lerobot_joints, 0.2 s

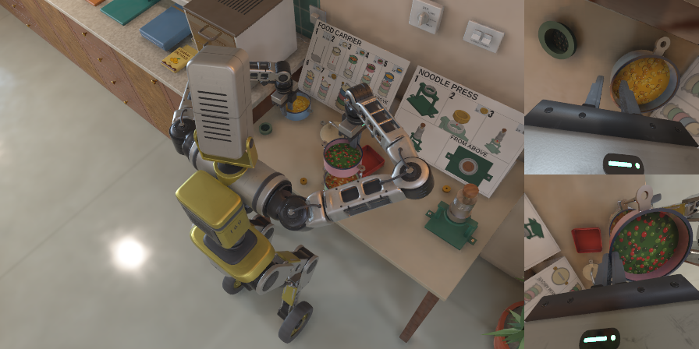R joints 118 45 -103 111 -68 90 -21, 390 -170 254, -2 -1 -100, -100 9 2, 4. L joints 86 41 -101 85 88 -76 -43, 499 217 59, 0 0 -100, 100 2 0, 29. Torso joints 382. Base. Camera -308 -586 1341, 33 44 -83, 65 -75 -14
{"right_j1.pos": 117.9, "right_j2.pos": 44.9, "right_j3.pos": -103.2, "right_j4.pos": 110.9, "right_j5.pos": -68.2, "right_j6.pos": 90.5, "right_j7.pos": -21.4, "right_grip.pos": 4, "left_j1.pos": 86.5, "left_j2.pos": 40.6, "left_j3.pos": -101.5, "left_j4.pos": 85.3, "left_j5.pos": 88.4, "left_j6.pos": -76.1, "left_j7.pos": -43.5, "left_grip.pos": 26, "t1.pos": 382.4, "forward.pos": 0.0, "left.pos": 0.0, "turn_left.pos": 0.0}

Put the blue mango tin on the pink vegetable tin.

{"right_j1.pos": 116.1, "right_j2.pos": 45.3, "right_j3.pos": -103.9, "right_j4.pos": 111.7, "right_j5.pos": -69.8, "right_j6.pos": 88.8, "right_j7.pos": -21.3, "right_grip.pos": 0, "left_j1.pos": 85.1, "left_j2.pos": 40.3, "left_j3.pos": -101.7, "left_j4.pos": 84.7, "left_j5.pos": 87.5, "left_j6.pos": -74.8, "left_j7.pos": -43.5, "left_grip.pos": 26, "t1.pos": 382.6, "forward.pos": 0.0, "left.pos": 0.0, "turn_left.pos": 0.0}
